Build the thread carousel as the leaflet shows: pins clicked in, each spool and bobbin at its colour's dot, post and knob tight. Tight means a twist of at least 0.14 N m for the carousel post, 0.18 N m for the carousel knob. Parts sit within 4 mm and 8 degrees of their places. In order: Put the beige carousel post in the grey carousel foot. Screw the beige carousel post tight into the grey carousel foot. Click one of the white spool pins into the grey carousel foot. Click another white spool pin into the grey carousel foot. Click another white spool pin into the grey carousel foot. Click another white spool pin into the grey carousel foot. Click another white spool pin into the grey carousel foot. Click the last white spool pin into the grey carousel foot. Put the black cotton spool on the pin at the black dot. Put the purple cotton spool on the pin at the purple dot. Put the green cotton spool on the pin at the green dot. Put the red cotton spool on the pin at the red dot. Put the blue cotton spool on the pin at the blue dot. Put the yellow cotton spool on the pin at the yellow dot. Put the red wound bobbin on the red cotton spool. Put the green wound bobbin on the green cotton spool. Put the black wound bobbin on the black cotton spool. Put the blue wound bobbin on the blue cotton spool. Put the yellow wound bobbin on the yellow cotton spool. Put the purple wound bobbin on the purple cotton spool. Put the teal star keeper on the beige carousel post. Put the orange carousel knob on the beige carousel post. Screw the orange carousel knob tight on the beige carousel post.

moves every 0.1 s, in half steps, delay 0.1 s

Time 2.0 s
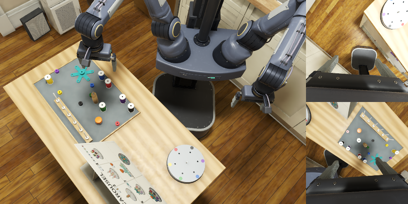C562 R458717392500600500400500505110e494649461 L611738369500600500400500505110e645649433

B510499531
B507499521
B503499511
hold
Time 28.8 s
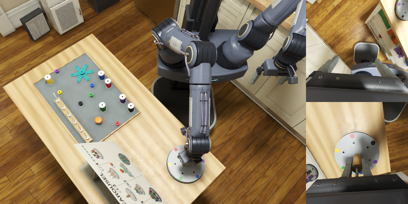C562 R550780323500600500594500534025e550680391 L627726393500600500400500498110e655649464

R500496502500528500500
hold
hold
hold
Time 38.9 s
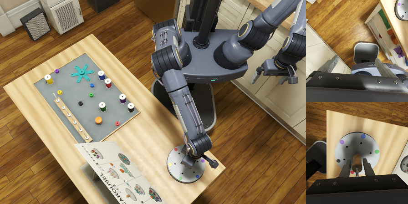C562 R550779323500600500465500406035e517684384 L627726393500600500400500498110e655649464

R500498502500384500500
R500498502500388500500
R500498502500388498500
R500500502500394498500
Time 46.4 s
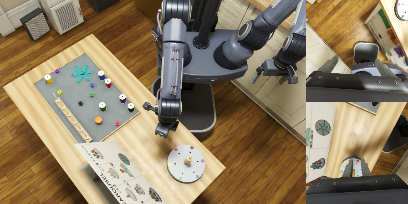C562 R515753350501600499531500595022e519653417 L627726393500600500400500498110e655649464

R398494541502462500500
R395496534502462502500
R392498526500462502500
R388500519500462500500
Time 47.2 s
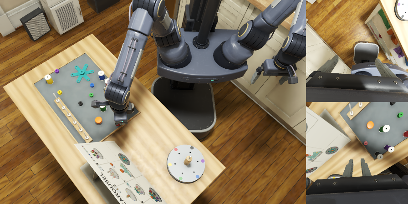C562 R472754358501600500480500598022e499656419 L627726393500600500400500498110e655649464

R393514486500462500500
R394518480500460500500
R400528477500462500500
R405536473498462502500
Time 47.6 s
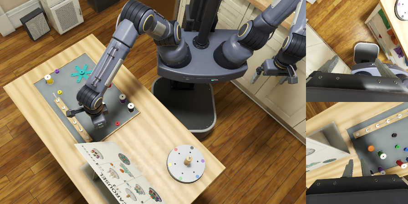C562 R447758353501600501450500587022e489666410 L627726393500600500400500498110e655649464

R428546478498468502500
R453550486498474502500
R481532493500486502500
hold
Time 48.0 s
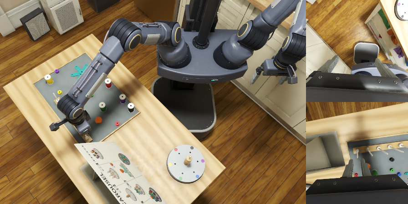C562 R436767350500600500435500576022e482677404 L627726393500600500400500498110e655649464

hold
hold
hold
hold
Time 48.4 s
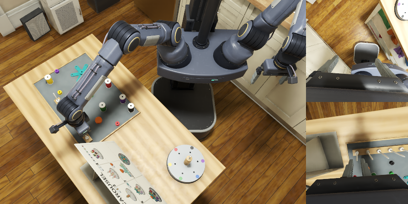C562 R436767349500600500435500576022e482676404 L627726393500600500400500498110e655649464

hold
R504496503
hold
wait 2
R502534502
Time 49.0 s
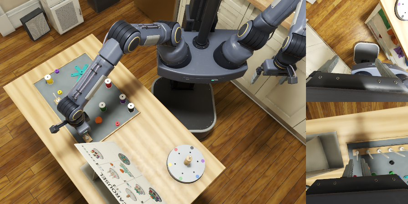C562 R436768349500600500435500576022e482676404 L627726393500600500400500498110e655649464

R502568502
R502580502
R500564502
R502538502498500500500
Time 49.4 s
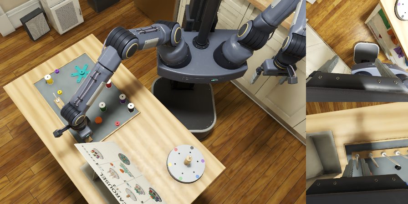C562 R436782349500600501435499576022e480682400 L627726393500600500400500498110e655649464

hold
hold
R502496502500500500478
hold
hold
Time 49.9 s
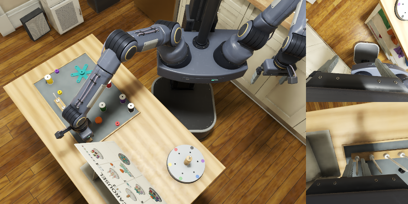C562 R436783350500600500435500576022e479683400 L627726393500600500400500498110e655649464

R500498500
hold
hold
R502498502
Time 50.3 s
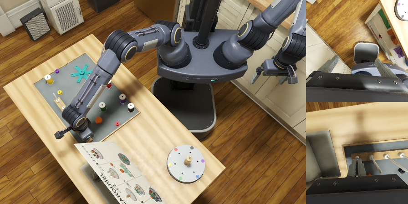C562 R436783349500600500435500576004e479683400 L627726393500600500400500498110e655649464

hold
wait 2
R502466502
R502430502
R504402503
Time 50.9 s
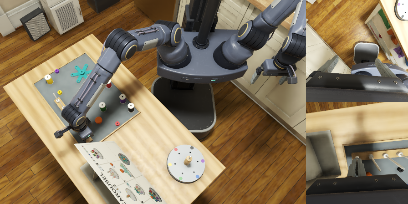C562 R436777349500600500435500576004e480680402 L627726393500600500400500498110e655649464

R509396505
R532404514
R560418522
R585438528
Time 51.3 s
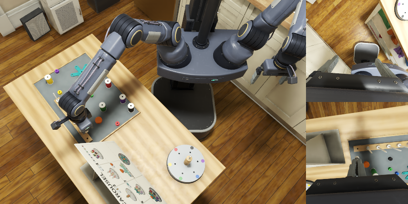C562 R442757352500600500435500576004e486668410 L627726393500600500400500498110e655649464

R599456529
R603472528
R608478523
R610486519
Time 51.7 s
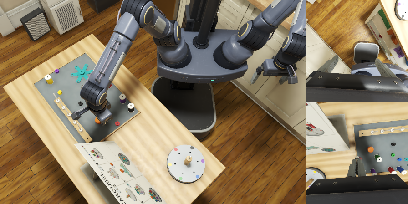C562 R464750357500600500435500576004e495657420 L627726393500600500400500498110e655649464

R611490515
R614496509
R613498501
R612504495
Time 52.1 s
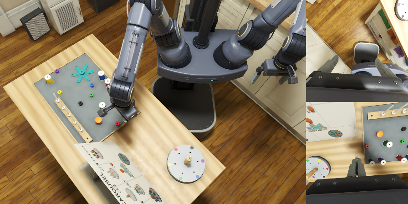C562 R487749359500600500435500576004e501652426 L627726393500600500400500498110e655649464

R608506490
R611510485
R612512479
R606516474
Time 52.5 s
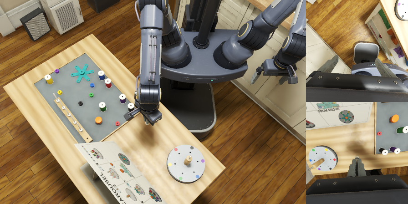C562 R510752356500600500435500576004e508652422 L627726393500600500400500498110e655649464

R605516468
R602520461
R601522457
R595526452
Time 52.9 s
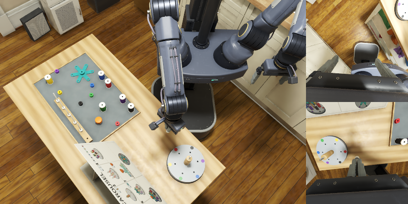C562 R532756348500600500435499576004e518656412 L627726393500600500400500498110e655649464

R592528448
R588532445
R586538443
R580546442
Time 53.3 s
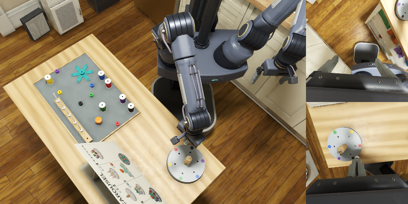C562 R553764334500600501435499576004e530664400 L627726393500600500400500498110e655649464

R574552441
R553556455
R532556470
R512534487
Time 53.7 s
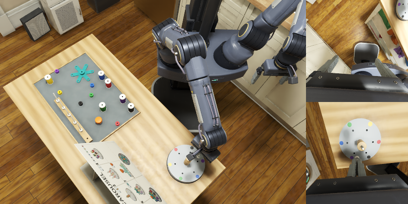C562 R563775326500600501435499576004e540677390 L627726393500600500400500498110e655649464

R503510496
hold
hold
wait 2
R497498504
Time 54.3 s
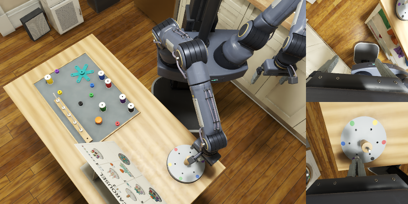C562 R564776326500600500435500576004e540678389 L627726393500600500400500498110e655649464

hold
R498498502
R498500502
R498500502
hold
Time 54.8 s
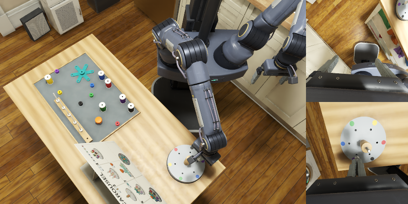C562 R564776326500600500435500576004e540678389 L627726393500600500400500498110e655649464

R498500500
R496506497
R494510497
R496510497
R498508500
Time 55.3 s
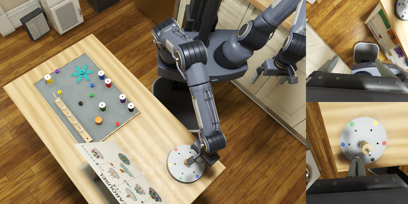C562 R563778325500600500435500576004e540679388 L627726393500600500400500498110e655649464

R500510502
R500512502
R500516502
R498518502
